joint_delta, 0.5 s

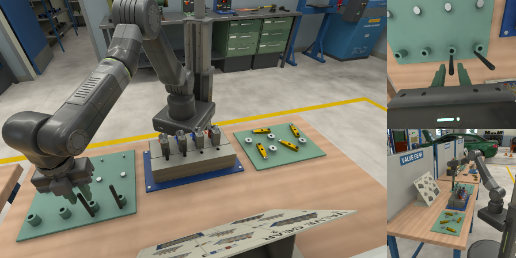R joints -9 49 56 0 75 -30, 691 39 101, 0 0 -100, -64 77 0, 27. Torso joints 425. Base. Camera 819 437 561, -70 -34 -63, -43 90 -1

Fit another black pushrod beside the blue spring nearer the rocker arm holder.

R499490491500519501482 B500500500
